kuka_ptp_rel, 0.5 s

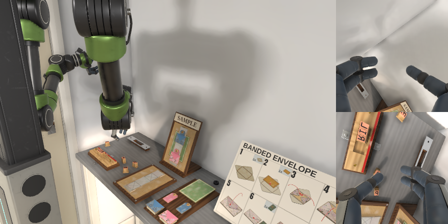R joints -48 20 73 17 -109 29, 418 188 141, 25 23 -94, 90 29 31, 32, tips 0 -25 146, 12 24 147, -12 24 147. L joints 46 -19 139 87 -63 79, 473 365 470, 93 11 -35, 34 -63 70, 48, tips 0 33 129, 12 -32 131, -12 -32 131. Torso joints 790. Base. Camera -319 -789 727, 70 62 -36, 66 -75 0

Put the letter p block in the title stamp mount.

R: PTP_REL {A1 4.05, A2 3.89, A3 -13.32, A4 -23.40, A5 12.43, A6 -41.31}
R: GRIP(32.2)
L: GRIP(47.8)
